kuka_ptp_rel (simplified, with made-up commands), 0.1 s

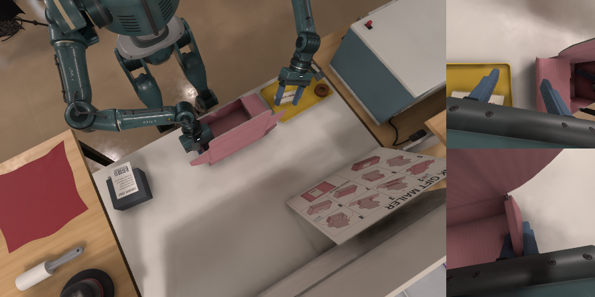R joints 75 21 -93 90 48 -73 77, 552 -47 887, 48 0 -88, 0 -100 0, 9. L joints 70 69 -80 93 105 -47 6, 541 305 956, 42 -50 -76, -24 -87 44, 72. Torso joints 423. Base. Camera 845 -88 1826, -29 11 -95, 48 87 -4

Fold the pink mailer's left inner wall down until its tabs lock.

R: PTP_REL {A1 -0.04, A2 -0.02, A3 -0.02, A4 0.00, A5 -0.06, A6 0.01, A7 0.04}
R: GRIP(0.0)
L: PTP_REL {A1 -1.59, A2 -1.76, A3 0.56, A4 0.09, A5 1.17, A6 1.84, A7 -0.91}
